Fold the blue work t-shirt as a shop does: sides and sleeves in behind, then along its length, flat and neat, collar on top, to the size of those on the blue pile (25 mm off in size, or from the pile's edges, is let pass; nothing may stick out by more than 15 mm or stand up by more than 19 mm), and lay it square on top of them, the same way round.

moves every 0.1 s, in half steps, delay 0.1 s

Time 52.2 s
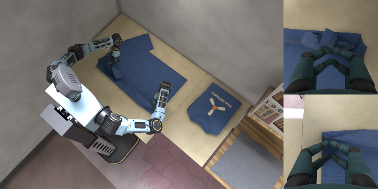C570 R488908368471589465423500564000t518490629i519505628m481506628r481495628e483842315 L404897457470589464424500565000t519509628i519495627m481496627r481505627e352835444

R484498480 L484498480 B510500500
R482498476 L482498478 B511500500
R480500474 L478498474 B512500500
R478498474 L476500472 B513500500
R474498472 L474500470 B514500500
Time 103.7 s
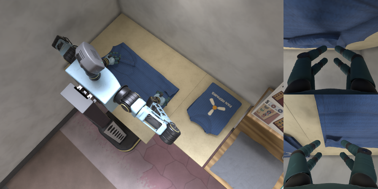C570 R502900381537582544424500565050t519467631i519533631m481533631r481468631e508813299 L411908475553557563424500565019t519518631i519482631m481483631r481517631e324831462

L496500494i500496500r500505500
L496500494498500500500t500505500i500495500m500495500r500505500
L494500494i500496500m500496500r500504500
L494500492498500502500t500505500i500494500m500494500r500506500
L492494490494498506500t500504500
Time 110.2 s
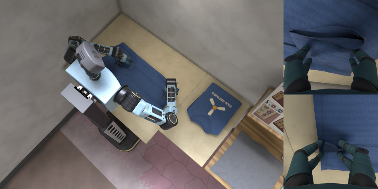C570 R514920395500600501424500565036t519474631i519526631m481526631r481474631e506840323 L423917470511596524408500540102t519559631i519441631m481441631r481559631e345841467

L480500456
L482500458
L482500458
L482500460
L482500460
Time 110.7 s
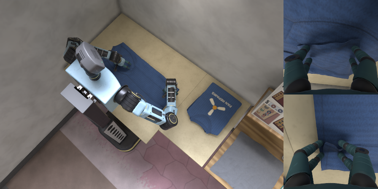C570 R515920395500600501424500565036t519474631i519526631m481526631r481474631e506840323 L419917462511596524408500540102t519559631i519441631m481441631r481559631e342842465

L484500462
R498500500r500499500 L484500462
L484500466
R498498500t500499500i500501500m500501500r500498500 L486500468
R498488496 L486500470
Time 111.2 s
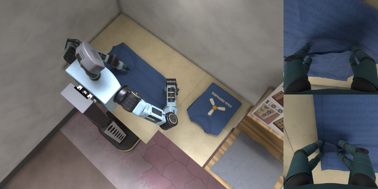C570 R514920395500600501424500565036t519474631i519526631m481526631r481474631e506840323 L416917454511596524408500540102t519559631i519441631m481441631r481559631e340843463

R498476494t500498500i500502500m500502500r500497500 L486500470
R498466492r500499500 L488498474
R500462490t500498500i500502500m500502500r500498500 L488498476
R498462490i500502500r500499500 L486496472
R498462490t500498500i500503500m500502500r500498500 L484492468498500500500
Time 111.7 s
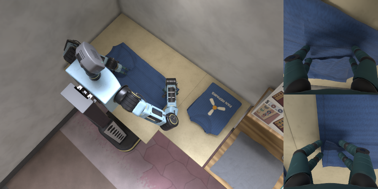C570 R514916394500600501424500565040t519472631i519528631m481528631r481472631e507838321 L414917449511596524408500540102t519559631i519441631m481441631r481559631e339844461

R498460490i500502500 L484484464
R500460490t500498500i500502500m500502500r500498500 L484476462496500502500m500501500
R498460490t500498500m500502500 L486470460t500493501i500511502m500511502r500489502
R498462490t500498500i500502500m500503500r500498500 L490462460494498502500t500496500i500504500m500505500r500496500
R498462490t500498500i500502500m500502500 L494450460494496502500t500496500i500504500m500504500r500496500
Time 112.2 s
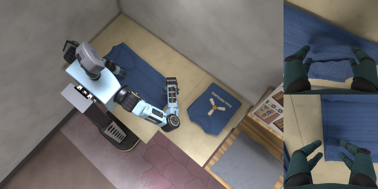C570 R514909393500600501424500565045t519470631i519530631m481530631r481470631e509834318 L411914442510597522408500540100t519558632i519442632m481442631r481558632e337844460

R498460492t500498500i500503500m500502500r500498500 L496440460492494504500t500497499i500501499m500502499r500499499e510502504
R498460492m500502500r500498500 L498428460492492504500i500502499m500503499r500498499
R498462492 L500424462492492504500t500496499i500503499m500504499r500497499
R498474492m500501500 L500442472t500496500i500504500m500504500r500496500
Lt500498500i500502500r500498500
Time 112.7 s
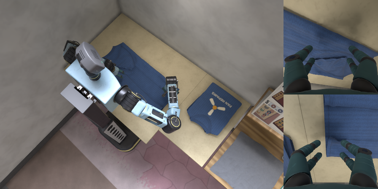C570 R514901391500600501424500565049t519467631i519533631m481533631r481468631e510830316 L411903435508598518407501536088t519552631i519448631m481449631r481552631e339845460

Lt500489501i500516501m500516501r500484501
Lt500499500i500502500m500501500r500498500
R498498500 L500498498t500492500i500511500m500511500r500489500
Lt500504499i500495499m500494499r500505499
hold
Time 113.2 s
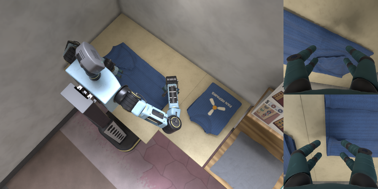C570 R514899390500600500424500565050t519467631i519533631m481533631r481467631e511829315 L411898433506598517406500535073t519545631i519456632m481457632r481544632e340845460

Lt500505500
Lm500496500
B499498502
B496493506
B493485512
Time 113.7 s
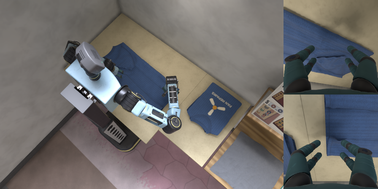C570 R514899391500600500424500565050t519467631i519533631m481533631r481467631e511829315 L411898432506598517406500535080t519548631i519452631m481452631r481548631e340845460

L498498496500500500500 B489477519
B486470525
L502498494 B483464530
B480457535
B478451540
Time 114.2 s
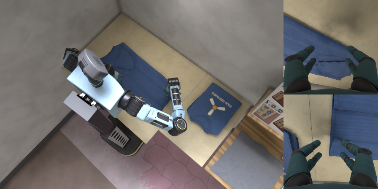C570 R518899386500600500419500559050t519467631i519533631m481533631r481467631e520829311 L411898420505598517404500528080t519548631i519452631m481452631r481548631e339845443

B476446545
B474442548
B472439551
B471436553
B471435554
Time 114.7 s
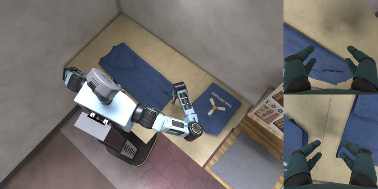C570 R528899378500600500411500545050t519467631i519533631m481533631r481467631e543829304 L417898394502598518401500511080t519548631i519452631m481452631r481548631e342845404

B471434555
B471434555
B471434554
B472436552
B473439550
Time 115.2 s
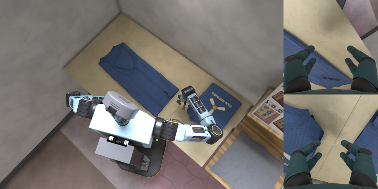C570 R541899370500600500403500526050t519467631i519533631m481533631r481467631e571829301 L430898363499598518400500491080t519548631i519452631m481452631r481548631e354845358

B474443547
B476448544
R498498500 B479453539
B481459534
B484465529
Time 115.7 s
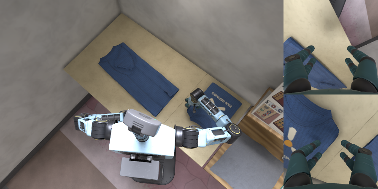C570 R554899365499600500400499509050t519467631i519533631m481533631r481467631e594829302 L445898340496598517403500475080t519548631i519452631m481452631r481548631e371845323

B487472524
B490479518
B493487511
hold
hold
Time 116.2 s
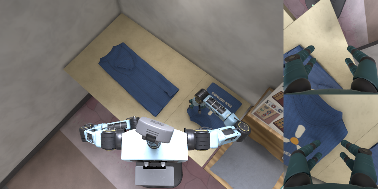C570 R561899364499600500400499501050t519467631i519533631m481533631r481467631e605829304 L454898330494598517406500467080t519548631i519452631m481452631r481548631e381845307

hold
hold
hold
hold
hold
